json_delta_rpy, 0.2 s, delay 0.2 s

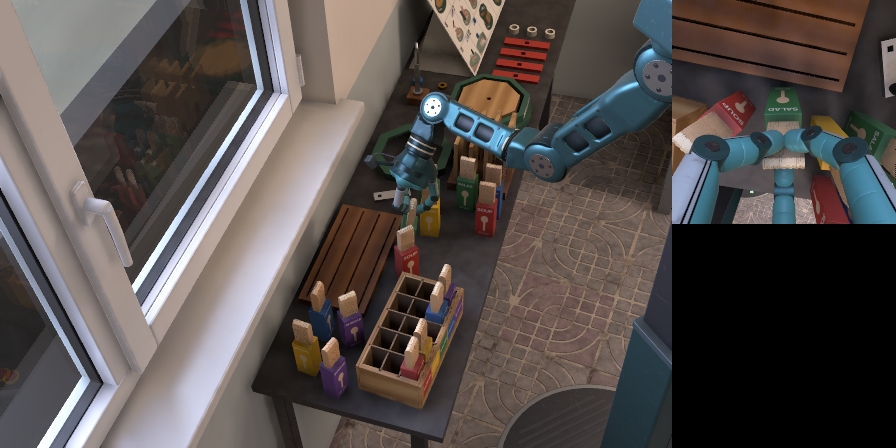R 472 271 152, 7 10 -99, 44 -89 -6, 10, tips 0 -9 149, 7 4 150, -20 11 153. Base. Camera -703 859 1527, 64 -23 -73, -42 -90 -9

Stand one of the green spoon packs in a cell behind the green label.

{"arm": {"position": {"x": -7.2, "y": 12.9, "z": 44.4}, "rotation": {"roll": -2.0, "pitch": -1.2, "yaw": -0.5}, "grip": 0.00, "index": {"index_x": 0.6, "index_y": 1.5, "index_z": 1.3}, "middle": {"middle_x": 1.0, "middle_y": 0.0, "middle_z": -0.9}}}
